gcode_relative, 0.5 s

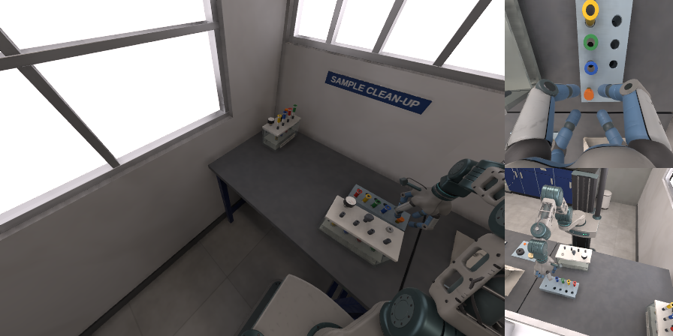R 633 -47 102, 0 0 -100, 67 -74 -1, 50, tips 0 -34 157, 35 0 157, 0 35 157, -34 0 157. Base. Camera -2 215 733, 49 44 -76, 67 -74 0

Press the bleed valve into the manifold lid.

G91 G1 X0.3 Y-0.3 Z-2.3 A0.0 B0.0 C0.0 S37.3
M100 (thumb) 0.0 3.9 0.0
M100 (index) -9.1 0.0 0.1
M100 (middle) 0.0 -10.0 0.1
M100 (ring) 4.9 0.0 0.0
